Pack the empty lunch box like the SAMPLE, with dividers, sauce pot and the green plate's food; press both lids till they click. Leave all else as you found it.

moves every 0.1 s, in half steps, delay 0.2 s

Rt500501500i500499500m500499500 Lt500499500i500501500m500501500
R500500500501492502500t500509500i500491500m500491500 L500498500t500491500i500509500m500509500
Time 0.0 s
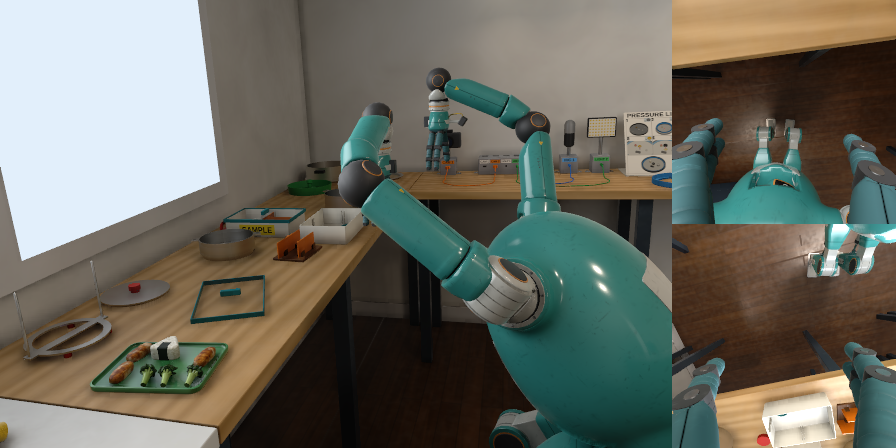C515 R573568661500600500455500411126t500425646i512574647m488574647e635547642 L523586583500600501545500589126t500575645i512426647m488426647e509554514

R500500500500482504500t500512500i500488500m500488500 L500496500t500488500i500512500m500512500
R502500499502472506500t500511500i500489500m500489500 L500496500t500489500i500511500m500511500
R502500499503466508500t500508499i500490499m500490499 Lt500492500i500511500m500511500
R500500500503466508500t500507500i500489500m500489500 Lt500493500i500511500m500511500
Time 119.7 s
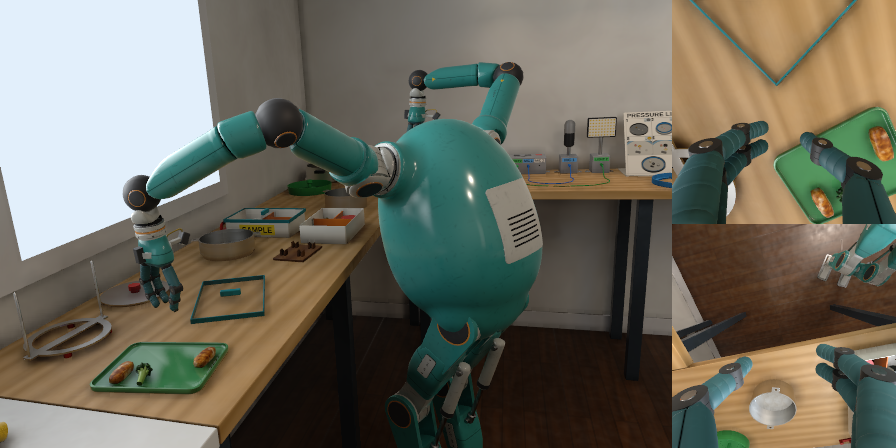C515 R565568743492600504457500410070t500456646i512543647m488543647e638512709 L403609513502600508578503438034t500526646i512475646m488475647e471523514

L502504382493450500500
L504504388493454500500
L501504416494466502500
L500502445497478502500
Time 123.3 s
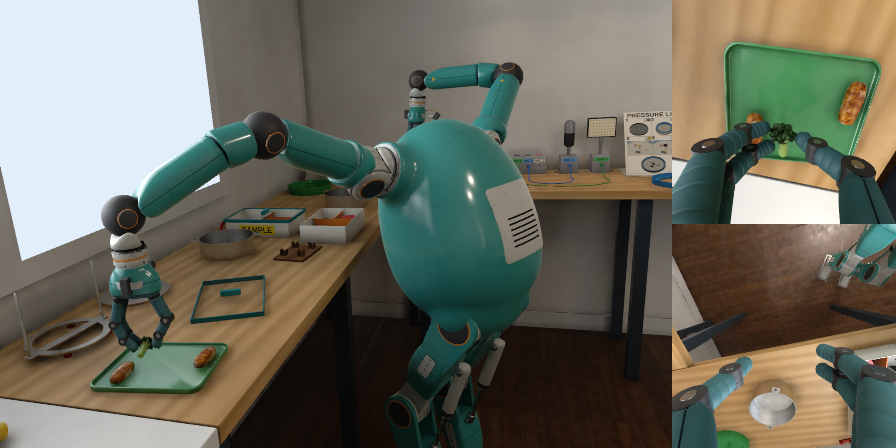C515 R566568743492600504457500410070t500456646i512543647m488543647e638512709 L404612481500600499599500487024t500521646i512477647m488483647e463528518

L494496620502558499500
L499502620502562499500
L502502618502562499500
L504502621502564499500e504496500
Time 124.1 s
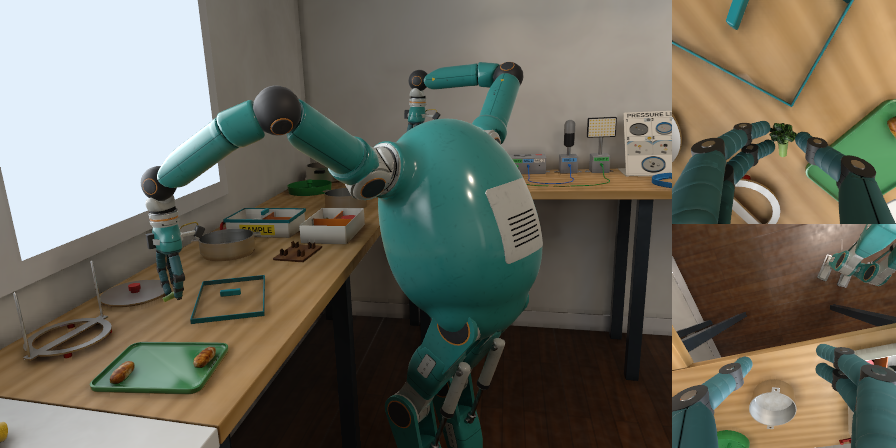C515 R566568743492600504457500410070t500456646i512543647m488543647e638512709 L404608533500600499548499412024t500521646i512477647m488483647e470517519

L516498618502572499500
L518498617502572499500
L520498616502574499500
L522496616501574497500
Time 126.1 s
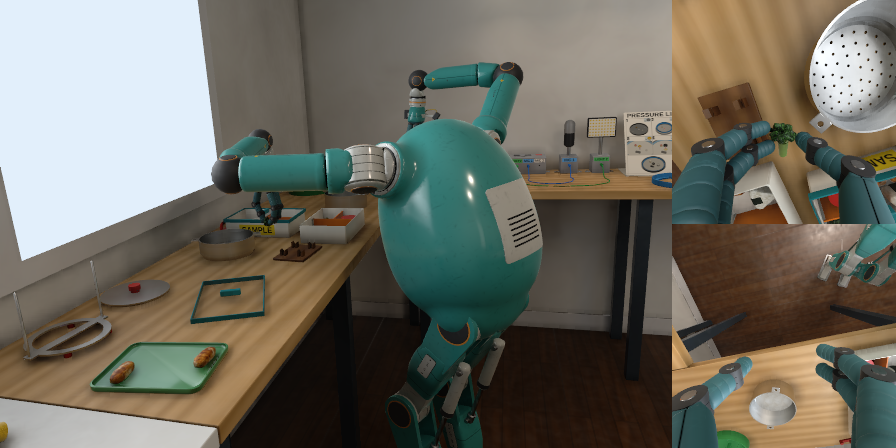C515 R565568743492600504457500410070t500456646i512543647m488543647e638512709 L442602657500600499429500570024t500521646i512477647m488483647e431556581

L562502600502566499500
L566506598500564500500
L567508597500562500500
L570510598502560499500
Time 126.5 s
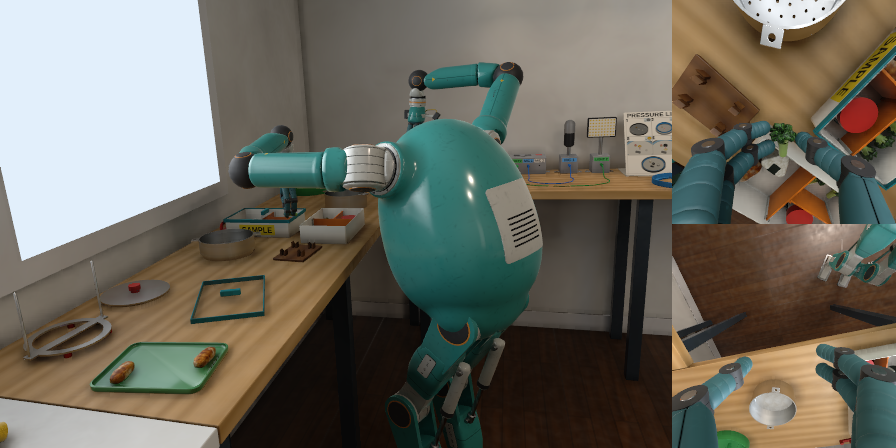C515 R565568743492600504457500410070t500456646i512543647m488543647e638512709 L456603679500600499472501596024t500521646i512477647m488483647e437558605

L569510596503558501500
L568510592503554501500t500495498i500504499m500504498
L568510587502550499500t500494498i500505499m500505498
L554510570502538499500
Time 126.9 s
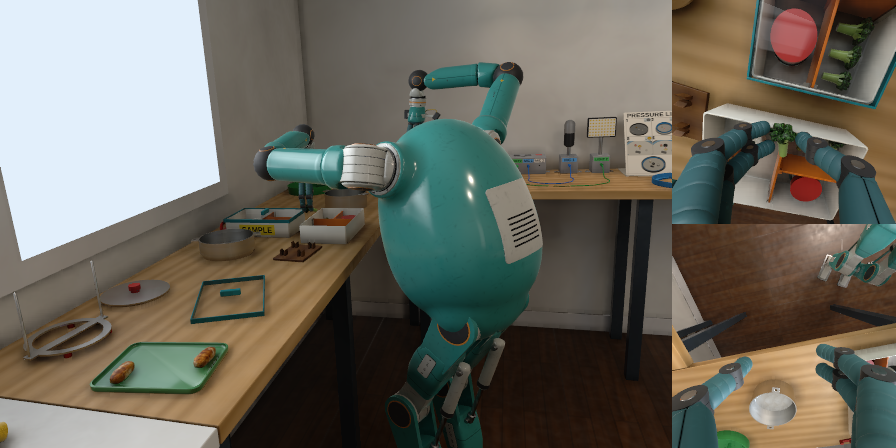C515 R566568743492600504457500410070t500456646i512543647m488543647e638512709 L471605701500600499517501599024t500521646i512477646m488483647e450558627

L535506547503524501500
L515502524503512501500t500495499m500504499
L504500507t500496499i500504499m500503499
L500500500500500500500
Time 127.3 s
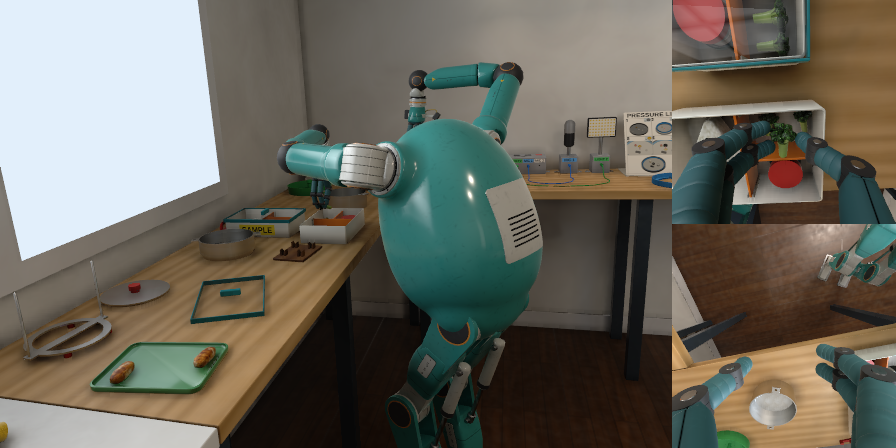C515 R566569743492600504457500410070t500456646i512543647m488543647e638512709 L482606714500600500541500591023t500521646i512477647m488483646e465556641

hold
hold
L503512498
L507528496500502500500
L507538496
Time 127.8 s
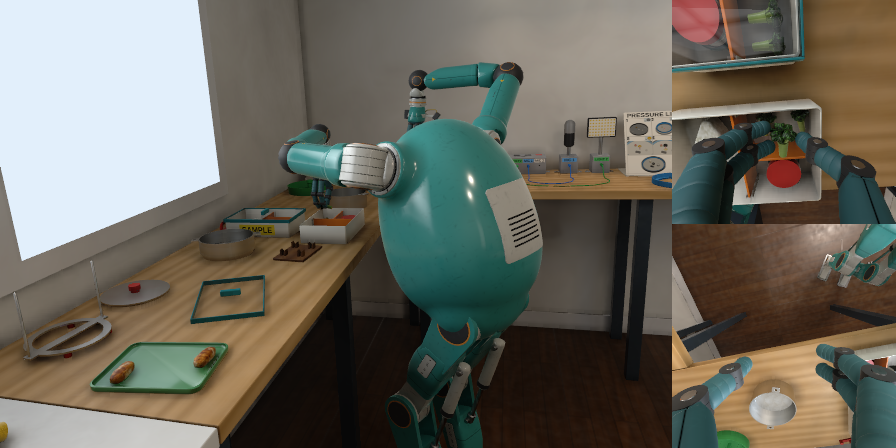C515 R566568743492600504457500410070t500456646i512543647m488543647e638512709 L482607714500600500542500591024t500521646i512477647m488483646e466556642

L504542500
L500538500
L500528500t500496499i500503499
L500514500t500498500i500501500m500501500
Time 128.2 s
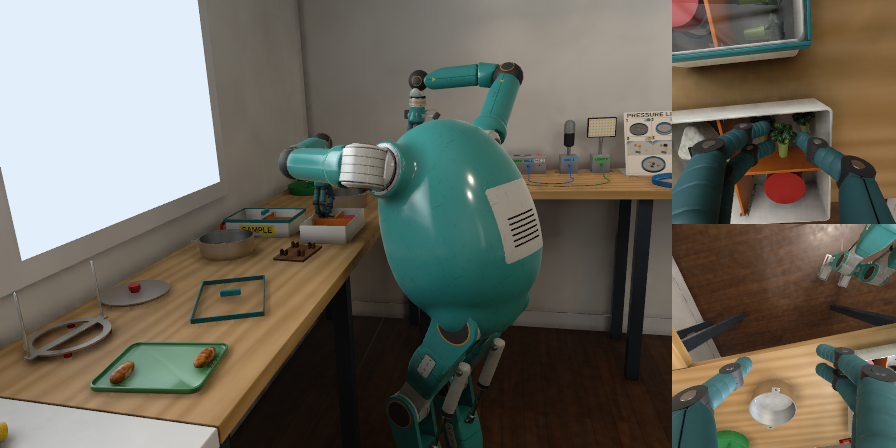C515 R566568743492600504457500410070t500456646i512543647m488543647e638512709 L483615714500600500542500591024t500521646i512477647m488483646e465560641

Lt500501500i500499500m500499500
Lt500502500i500498500m500498500
L500500500m500498500
hold
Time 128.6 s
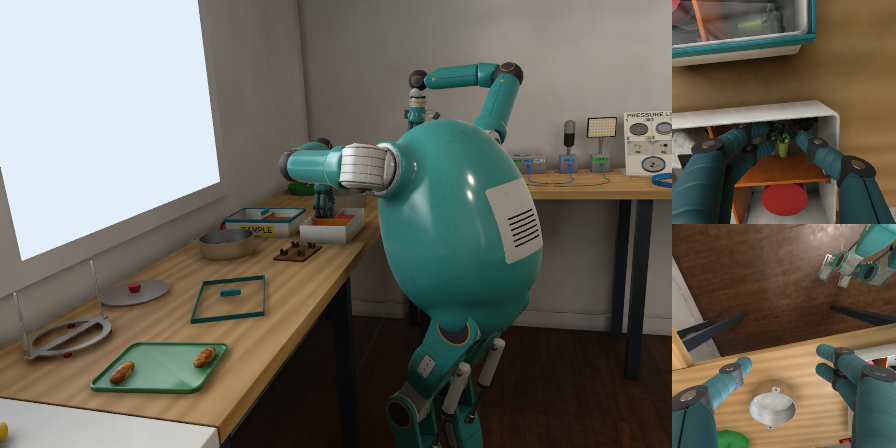C515 R566568743492600504457500410070t500456646i512543647m488543647e638512709 L483618714500600500542500591026t500522646i512477647m488482647e465562641

Li500501500m500496500
Li500502500m500497500
hold
Li500502500
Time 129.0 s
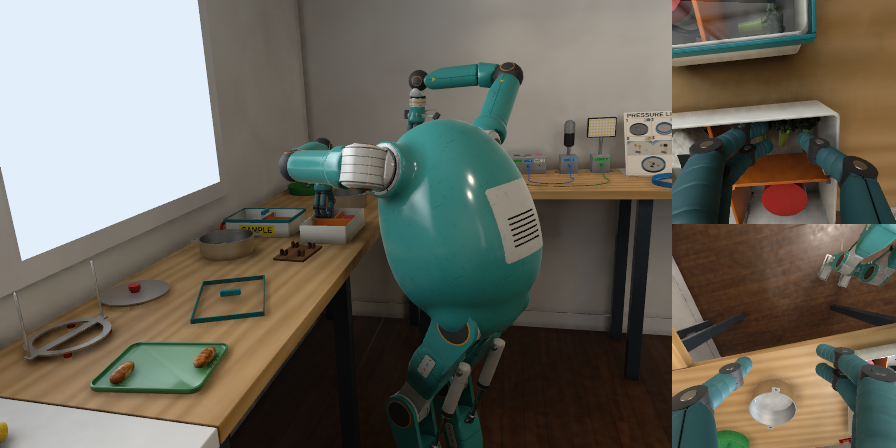C515 R566568743492600504457500410070t500456646i512543647m488543647e638512709 L483618714500600500542500591028t500523646i512476647m488480647e465562641

hold
L500498500
L500484500
L500464500t500501499i500498500m500498500
L494446490500498500500t500502499
L483438478500496500500m500498500
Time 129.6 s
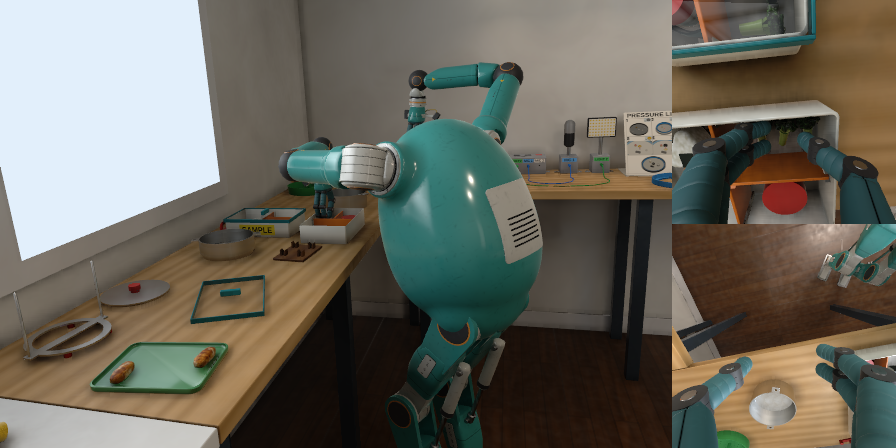C515 R565569743492600504457500410070t500456646i512543647m488543647e638512709 L483616714500600500542500591028t500523646i512478647m488478647e465562641

L460448449500490500500t500501500
L439468420500484500500
L427486402500480500500
L426494396498478501500
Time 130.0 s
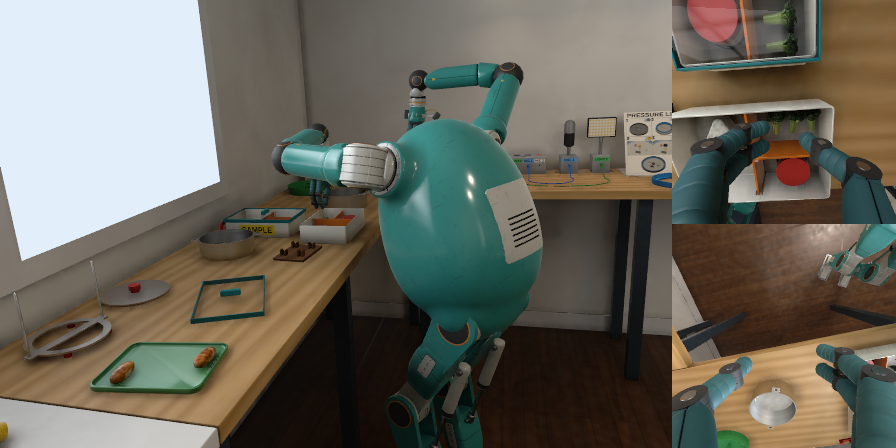C515 R566568743492600504457500410070t500456646i512543647m488543647e638512709 L479604708500600500539500592032t500525645i512476647m488476647e459556636

L428500396498476501500
L429500393498476501500
L431500392500476500500
L434500393500474500500
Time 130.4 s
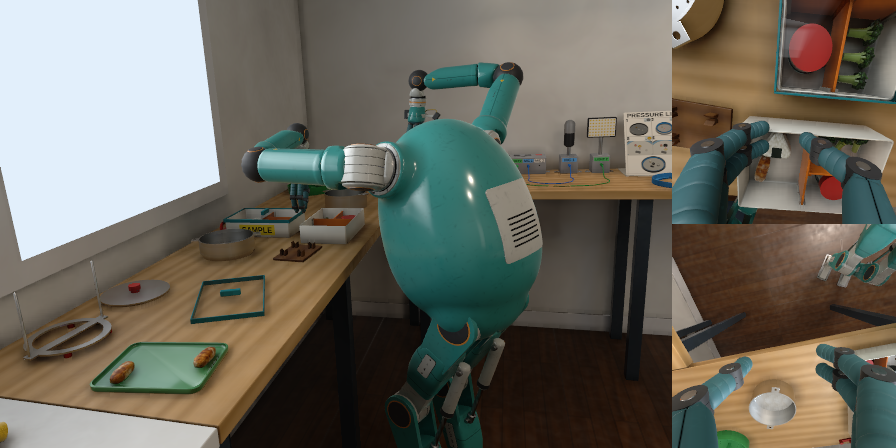C515 R565568743492600504457500410070t500456646i512543647m488543647e638512709 L463602686499600500523500597032t500525645i512476647m488476647e442557615

L435502392498472501500
L437502391498474501500
L439502390501474502500
L439504387501472502500
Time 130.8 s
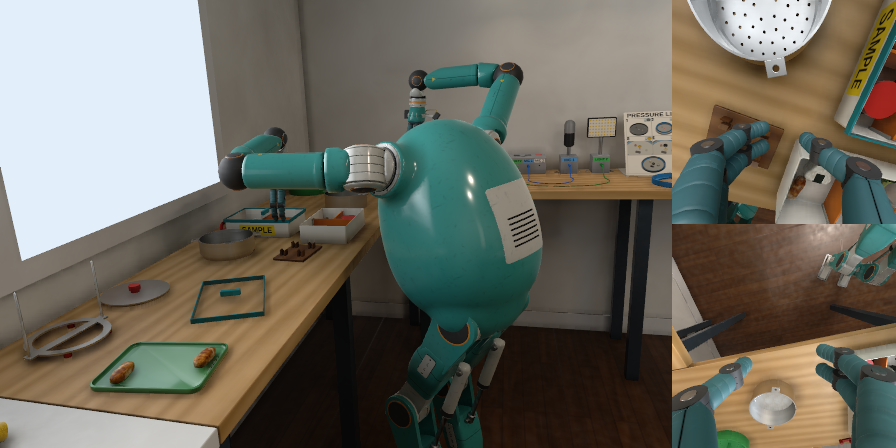C515 R565568743492600504457500410070t500456646i512543647m488543647e638512709 L448603662498600501503499600032t500525645i512476647m488476647e432556590

L441506386498470501500
L445508388498472501500
L448508386501472502500
L450508385501470502500
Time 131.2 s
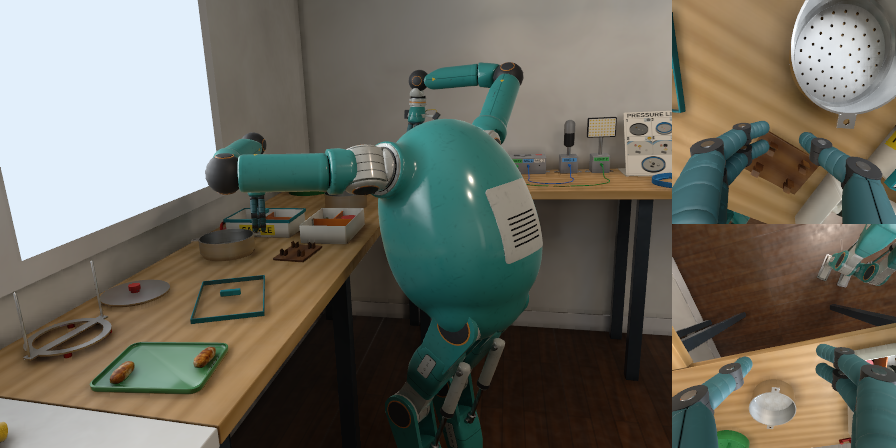C515 R565568743492600504457500410070t500456646i512543647m488543647e638512709 L434603637497600501482499598032t500525645i512476647m488476647e432552563

L450510382501470502500
L452510381501470502500
L455510382501470502500
L456510381501470502500
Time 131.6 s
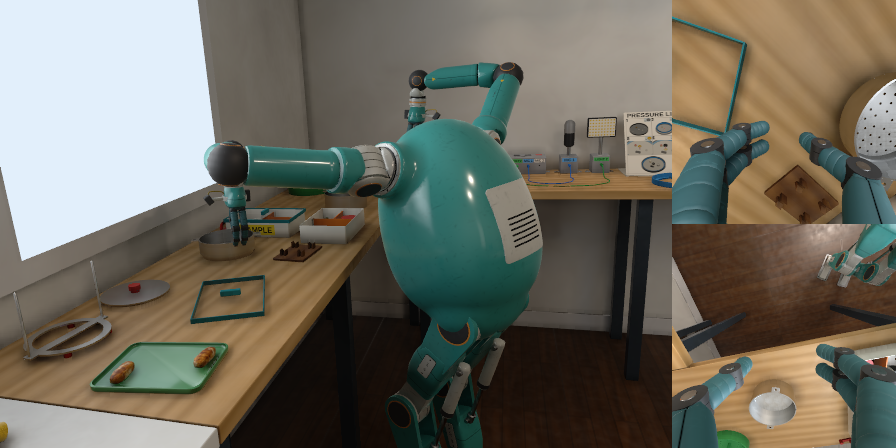C515 R565568743492600504457500410070t500456646i512543647m488543647e638512709 L423606612495600501461497592032t500525645i512476647m488476647e441543539

L459508381501470502500
L462508377501468502500e559450462
L463508376503470501500
L464506378503472501500
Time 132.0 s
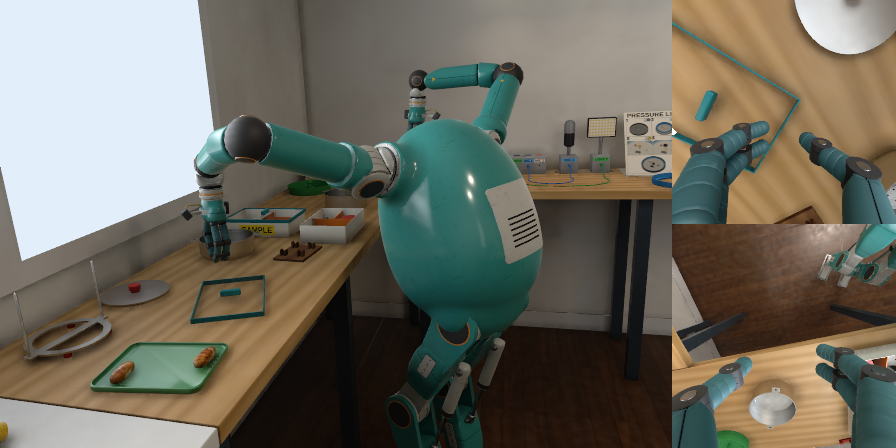C515 R566568743492600504457500410070t500456646i512543647m488543647e638512709 L413608586494600501441496581032t500525645i512476647m488476647e455528525

L468504376501472502500
L471502378501470502500
L473502377501472502500
L474502374501472502500
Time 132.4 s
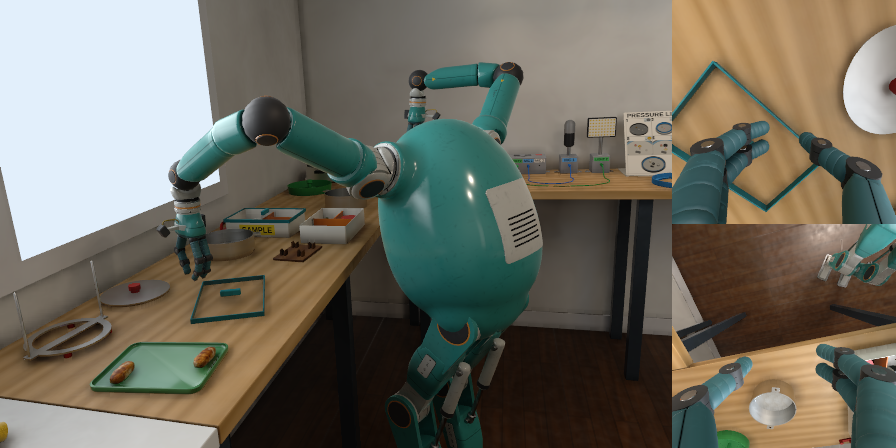C515 R565568743492600504457500410070t500456646i512543647m488543647e638512709 L405609559493600502424494565032t500525645i512476647m488476647e466520520

L478502374501474502500e514504489
L481502374501474502500e509510487
L482502376501474502500
L484504375501476502500
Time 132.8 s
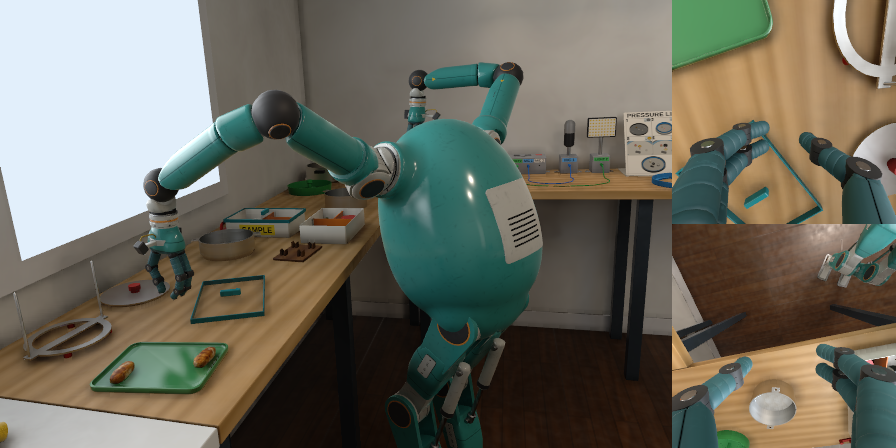C515 R565568743492600504457500410070t500456646i512543647m488543647e638513709 L399610531492600502412492548032t500525645i512476647m488476647e470519518

L487508376501478502500
L487506376501478502500
L489506383501478502500
L492508396501482502500
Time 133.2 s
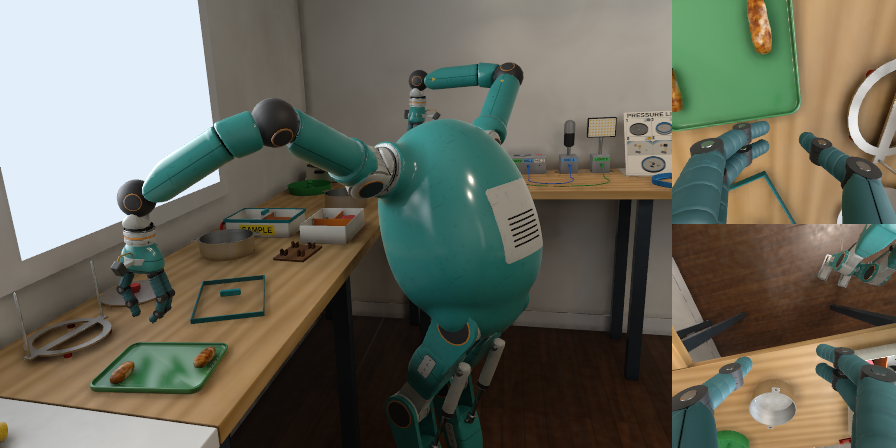C515 R566568743492600504457500410070t500456646i512543647m488543647e638513709 L395611504491600502405491530032t500525645i512476647m488476647e468523516

L495506411501486502500
L493502431500488500500
L492500455
L494500480498498501500
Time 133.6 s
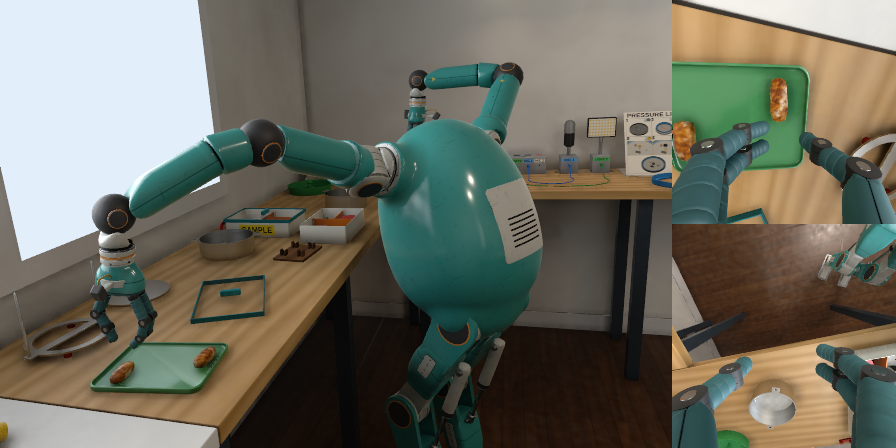C515 R566568743492600504457500410070t500456646i512543647m488543647e638513709 L394613481490599503402490517032t500525645i512476647m488476647e460533518

hold
hold
hold
L502516496
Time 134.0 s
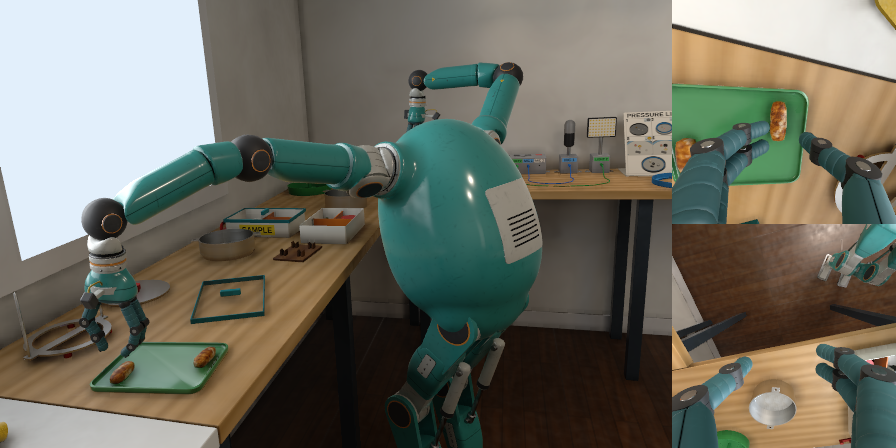C515 R565568743492600504457500410070t500456646i512543647m488543647e638512709 L393613475490599502402490514032t500525645i512476647m488476647e454539521

L505532492498498501500
L503542493
L501544494
L499538498e491524501
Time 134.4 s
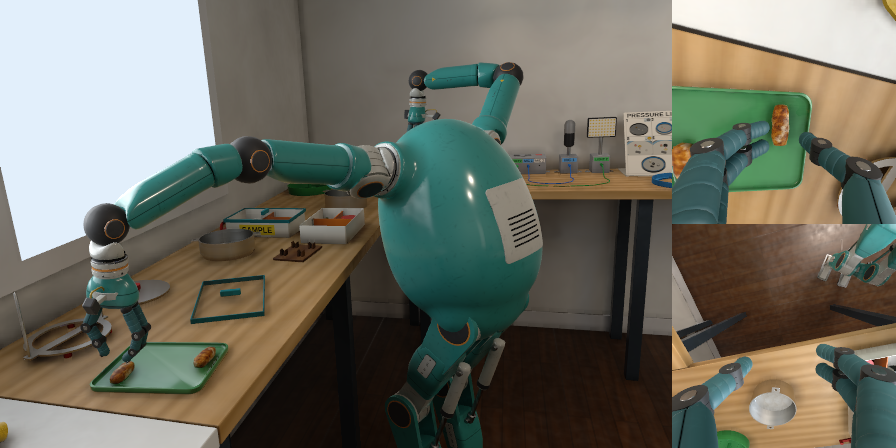C515 R565568743492600504457500410070t500456646i512543647m488543647e638512709 L393616474490599501401490513032t500525645i512476647m488476647e453540522

L499526498
L502512499
hold
hold
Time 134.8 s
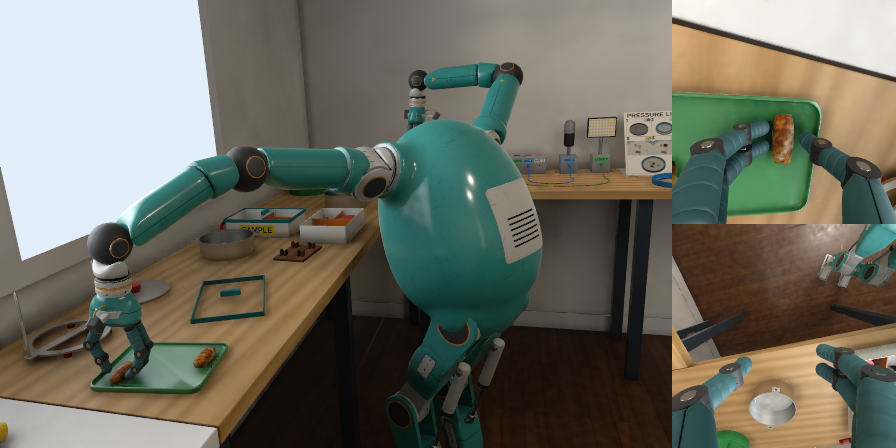C515 R565568743492600504457500410070t500456646i512543647m488543647e638513709 L393624473489599501401489513032t500525645i512476647m488476647e451545522

Lt500496500i500504500m500504500
Lt500495500i500505500
Lm500505500
Lt500495500i500505500m500504500
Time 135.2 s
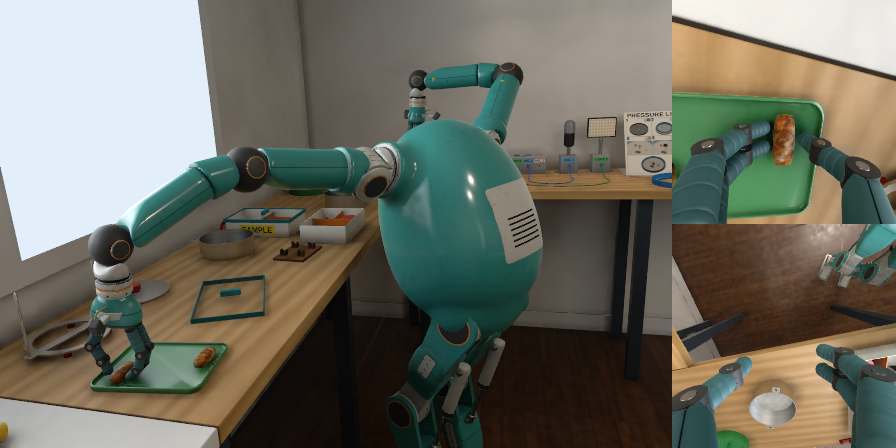C515 R566568743492600504457500410070t500456646i512543647m488543647e638512709 L393624473489599501401489513028t500523645i512478646m488478646e451545522

Lt500495500i500505500m500504500
Lm500504500
Lt500499500i500501500m500501500
Lt500496498i500502499m500502499
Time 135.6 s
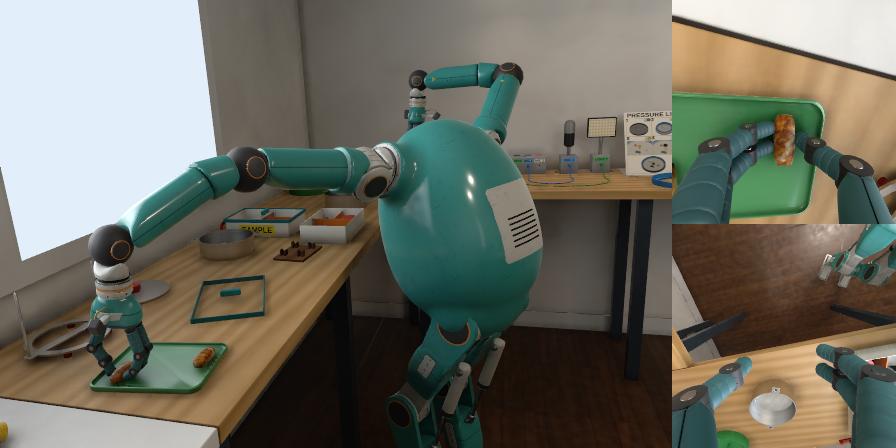C515 R566568743492600504457500410070t500456646i512543647m488543647e638512709 L393624473489599501401489513020t500519646i512483647m488482647e451545522

Lt500494497i500504498m500504498
Lt500494498
Lt500494498
Li500504499m500504499
hold
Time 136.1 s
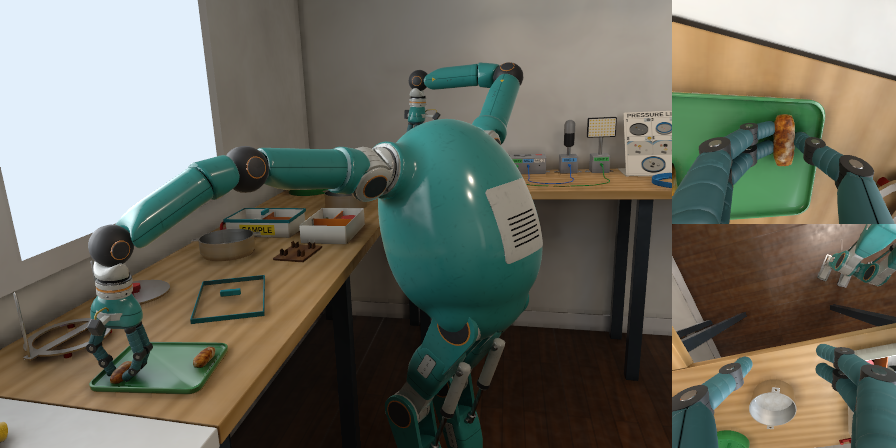C515 R566568743492600504457500410070t500456646i512543647m488543647e638512709 L393624473489599501401489513018t500518645i512483646m488482646e451545522

L499498498
L500482500
L500462504
L503446527502506499500
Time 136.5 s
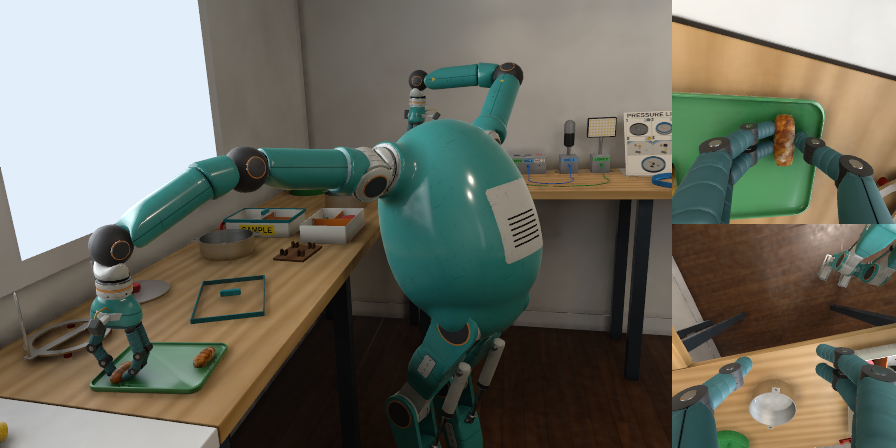C515 R566568743492600504457500410070t500456646i512543647m488543647e638512709 L393624473489599501401489513018t500518645i512483646m488482646e451545522

L505438552502512499500
L508446578502516499500e550416489
L512462604501522497500
L514480622502526496500
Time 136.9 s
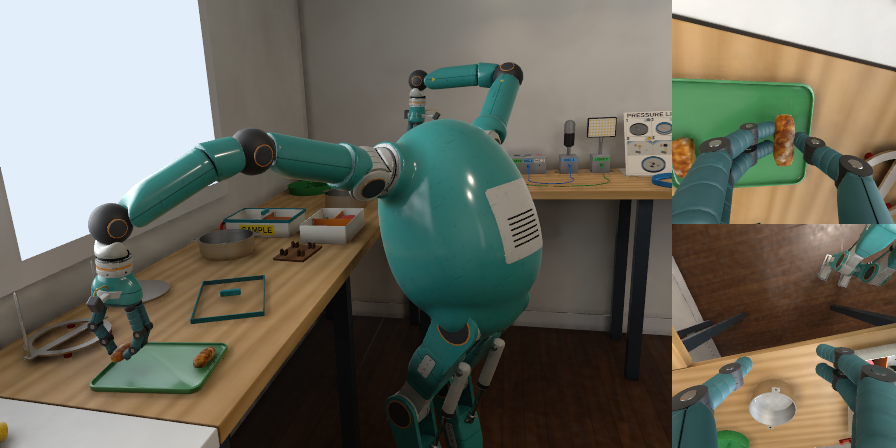C515 R565568743492600504457500410070t500456646i512543647m488543647e638512709 L394614479490599502402490517018t500518645i512483646m488482646e457533520

L514492629505526497500
L518502628505526497500
L523502628505528497500
L526500626505530497500
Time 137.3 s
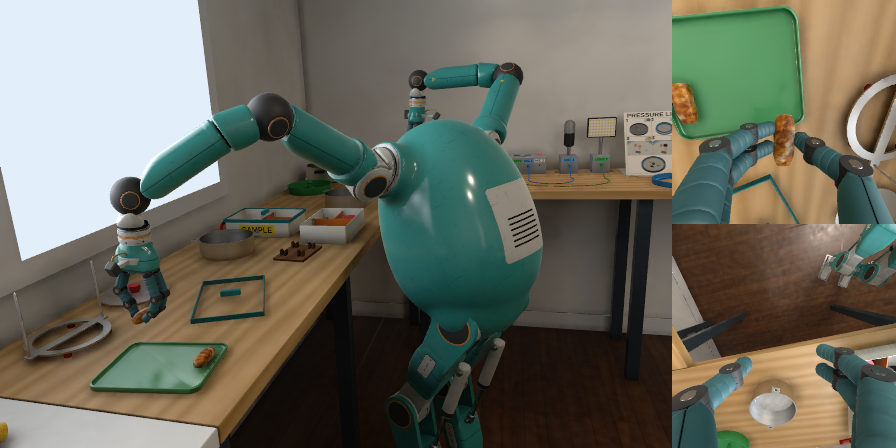C515 R566569743492600504457500410070t500456646i512543647m488543647e638512709 L397608504492600505407491534018t500518645i512483646m488482646e467518521

L528500625505530497500
L530500624505530497500e507490503
L531500623506530498500
L536498622506530498500
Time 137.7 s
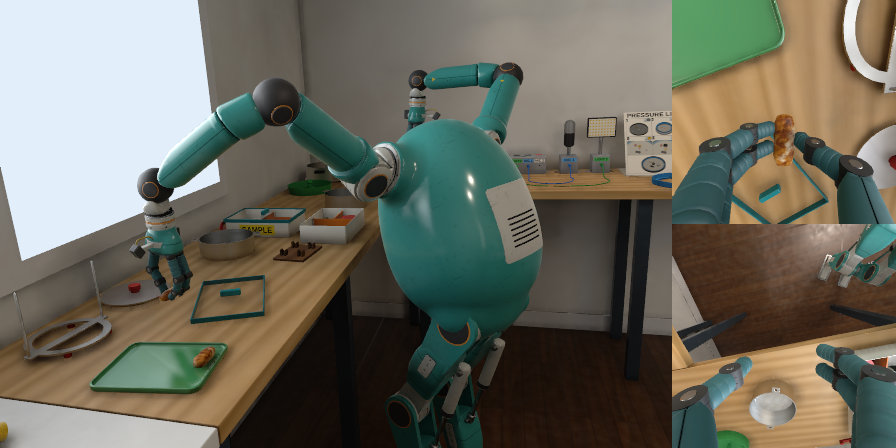C515 R566568743492600504457500410070t500456646i512543647m488543647e638512709 L403608532496600509416492554018t500518645i512483646m488482646e470512523

L539498620506532498500
L542496621507532500500
L544496619507532500500
L547494617507532500500
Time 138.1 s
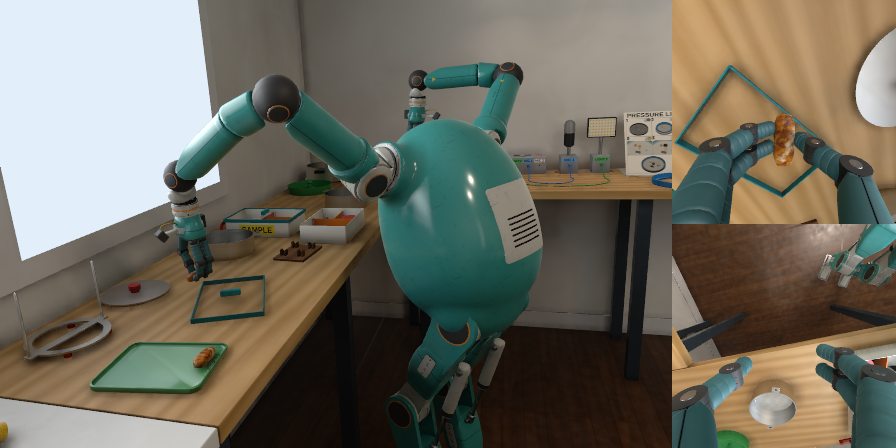C515 R566568743492600504457500410070t500456646i512543647m488543647e638512709 L411608559499599513431490572018t500518645i512483646m488482646e470511524

L550492615507532500500
L553490616507532500500e463536502
L555490615509534499500
L558488612510534501500
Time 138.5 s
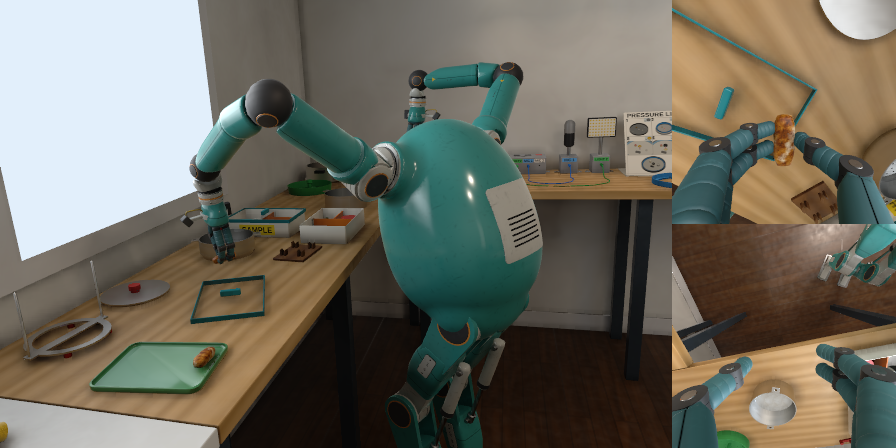C515 R566568743492600504457500410070t500456646i512543647m488543647e638512709 L421606585502599517451486586018t500518645i512483646m488482646e465514526

L560490609508532502500
L566490610508530502500
L568490609508530502500e419632552
L569490608509530503500
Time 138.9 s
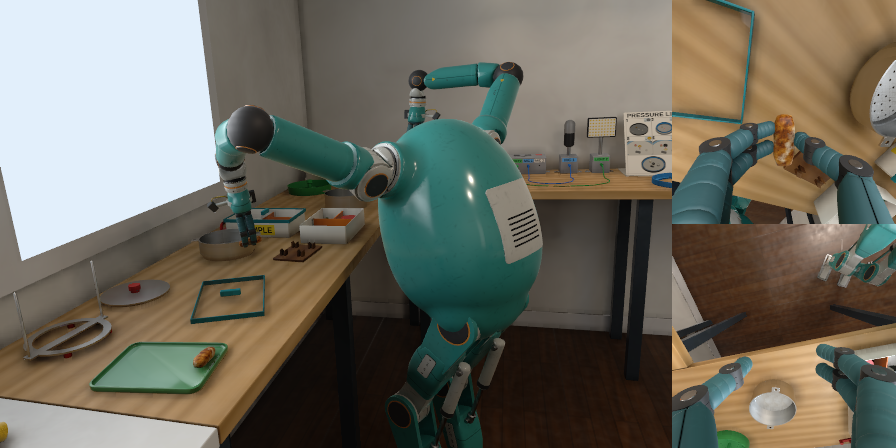C515 R566568743492600504457500410070t500456646i512543647m488543647e638512709 L435604610506597522474481595018t500518645i512483646m488482646e453529528

L571494607509530503500
L577498605508530502500
L578500602508530502500
L581500600509528503500
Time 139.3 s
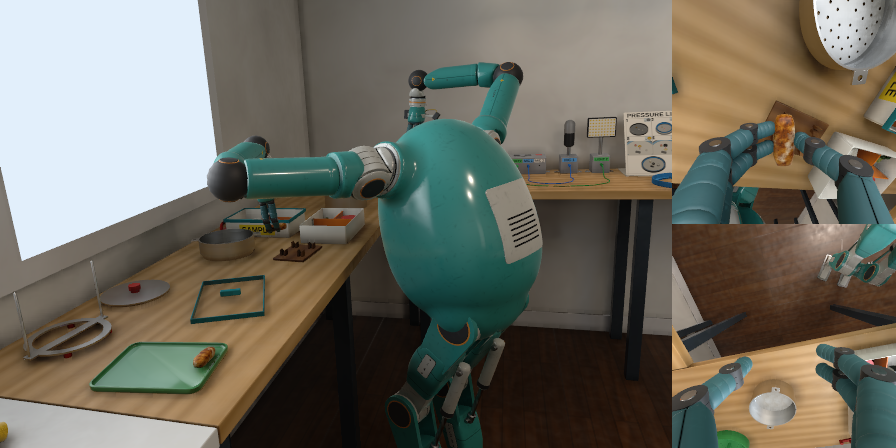C515 R565568743492600504457500410070t500456646i512543647m488543647e638512709 L450601633509596526496474597018t500518645i512483646m488482646e437555544

L584502598509526503500
L584504593509526503500
L586506592509524503500
L587508591509522503500
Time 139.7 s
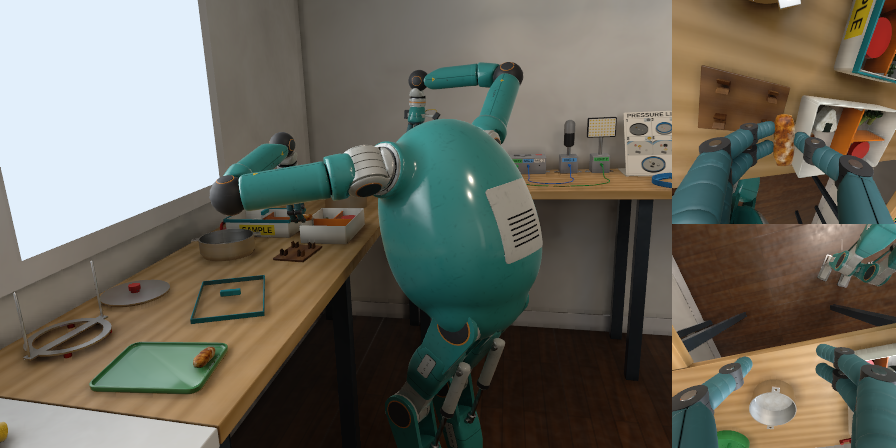C515 R565568743492600504457500410070t500456646i512543647m488543647e638512709 L468601656512595530518469593018t500518645i512483646m488482646e432568573

L588508589509522503500
L569506570507516503500
L547504548504510502500
L526502526503506501500
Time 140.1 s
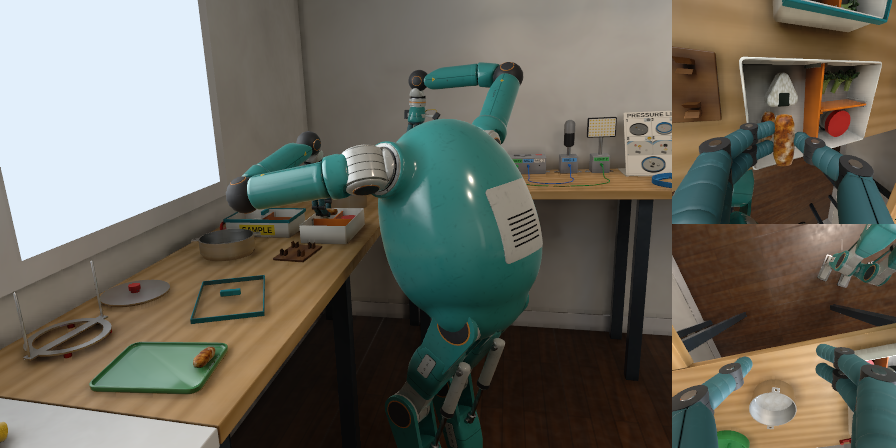C515 R565568743492600504457500410070t500456646i512543647m488543647e638512709 L487603676515593533535464586018t500518645i512483646m488482646e436573599

L510500508
hold
hold
L500502500
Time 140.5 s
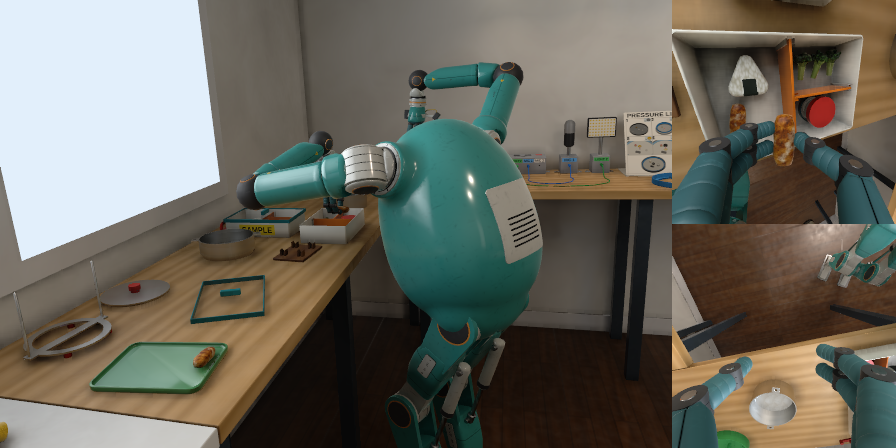C515 R566568743492600504457500410070t500456646i512543647m488543647e638512709 L494603682516593534540463584018t500518645i512483646m488482646e440573608

L499516503
L498532504500498500500
L497548502
L498558501
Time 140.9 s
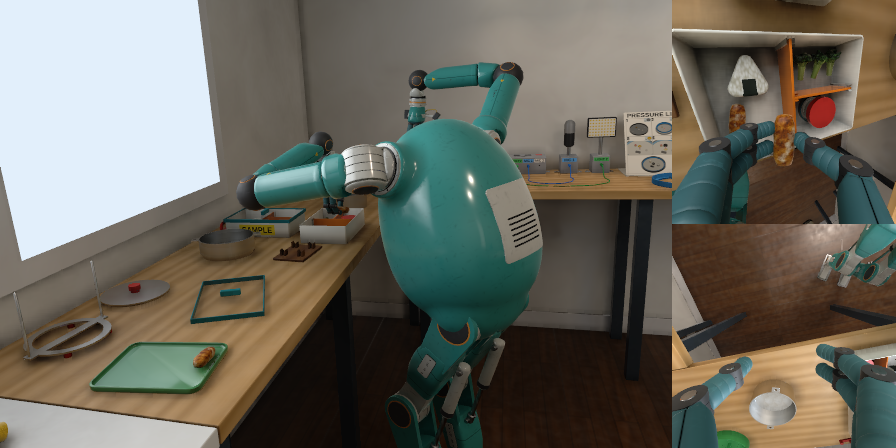C515 R566568743492600504457500410070t500456646i512543647m488543647e638512709 L494605683516593534540462584018t500518645i512483646m488482646e440574607

L500552500
L500538500
L500526500
L502520499t500496499i500503499m500503499
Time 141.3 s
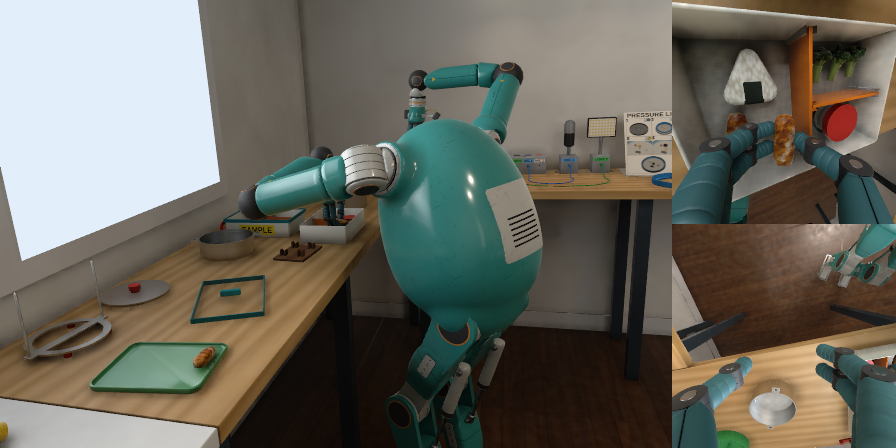C515 R565568743492600504457500410070t500456646i512543647m488543647e638512709 L494616683516593534539463584018t500518645i512483646m488482646e441580605

L502512499t500499500i500501500m500501500
Lt500501500i500499500m500499500
Lt500502500i500498500m500498500
Li500498500m500498500
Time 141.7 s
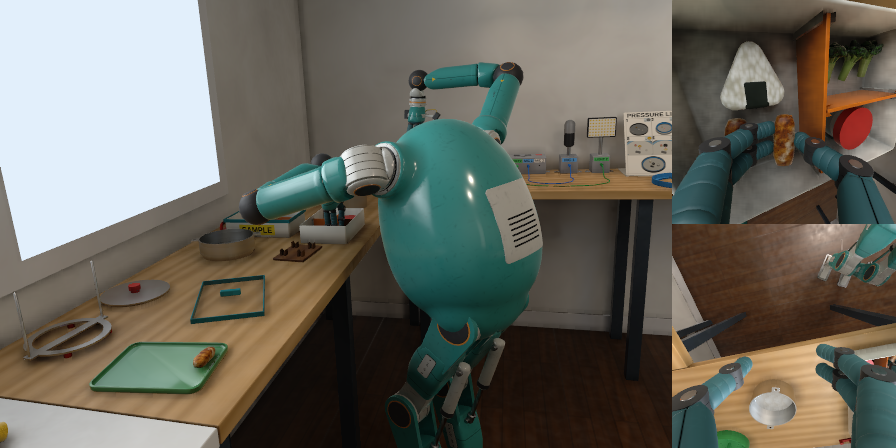C515 R565568743492600504457500410070t500456646i512543647m488543647e638512709 L494620683516593534539463584019t500519645i512483646m488482646e441583604

Li500497500m500499500
Lt500501500m500499500
Lt500501500
hold
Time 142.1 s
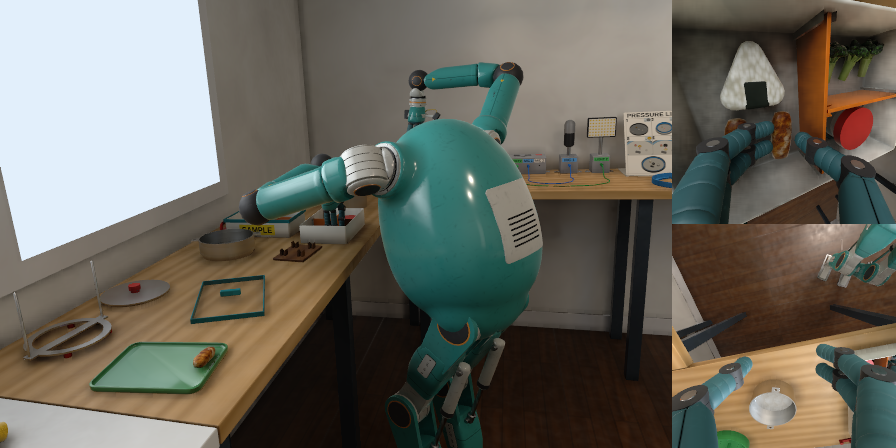C515 R566568743492600504457500410070t500456646i512543647m488543647e638512709 L494620683516593534539463584023t500521646i512480646m488480646e441583604

hold
L500480500
L498458501
L497434499
L488422496499498498500t500504500i500496500m500496500
L456438483498494497500
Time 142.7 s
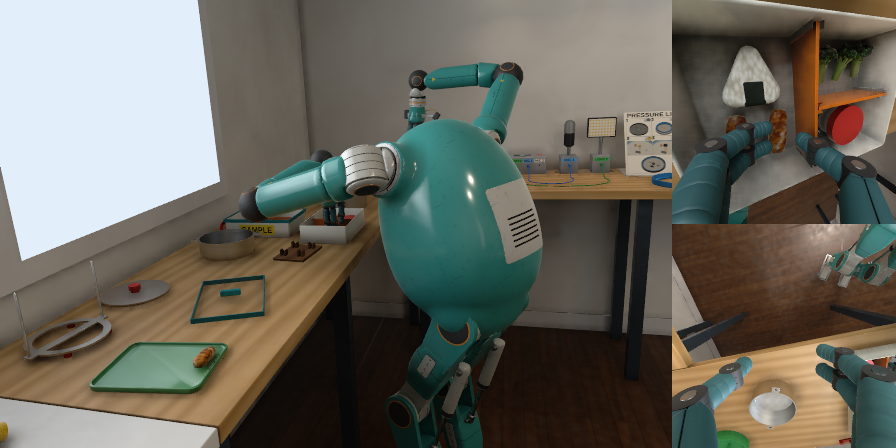C515 R565568743492600504457500410070t500456646i512543647m488543647e638512709 L494616683516593534539462584024t500521646i512480646m488480646e441580605

L423470469495488496500i500497500
L400488455494484494500
L388492448493482493500
L386496445491480494500
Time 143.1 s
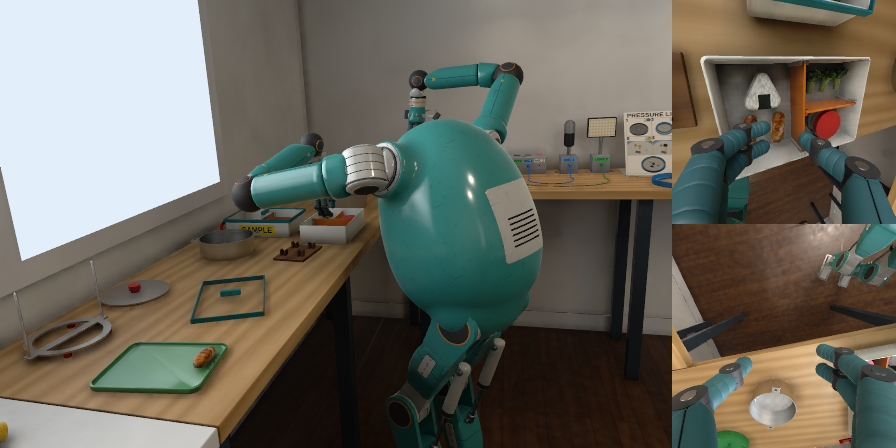C515 R566569743492600504457500410070t500456646i512543647m488543647e638512709 L485604679516593533534463587031t500525646i512476647m488477646e437573600

L388500441491480494500
L391502437490478492500
L391502434488476493500
L395502432490476495500
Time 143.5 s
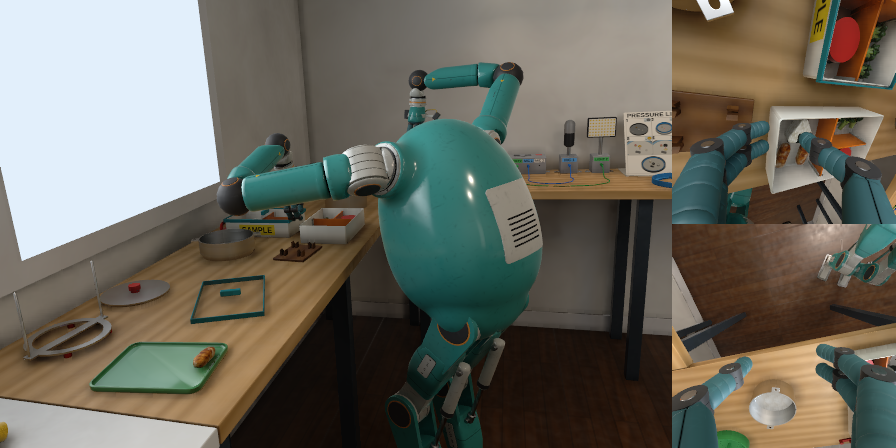C515 R566568743492600504457500410070t500456646i512543647m488543647e638512709 L460603667516594530519467592032t500525646i512476647m488476646e432570580

L397504428490476495500
L401504423488476493500
L405506419488476493500
L408508412490474495500
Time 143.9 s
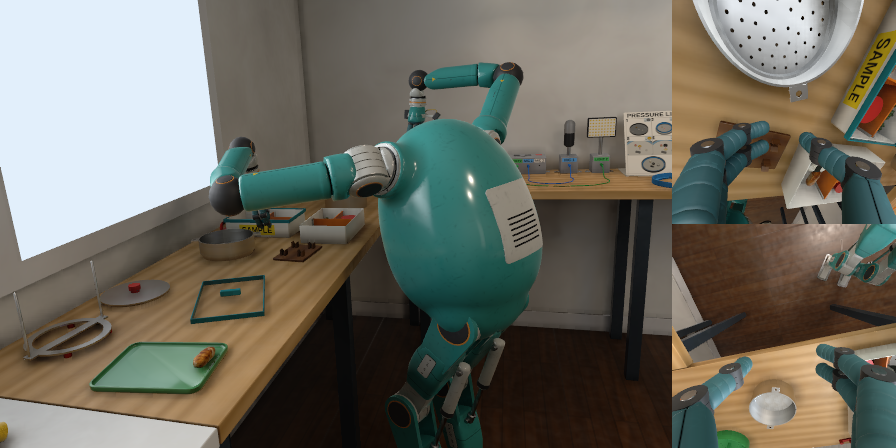C515 R566568743492600504457500410070t500456646i512543647m488543647e638512709 L436603652516595526500474597032t500525646i512476647m488476646e432566565

L413508406490472495500
L422510401490472495500
L430512398490474495500
L437512391488472496500
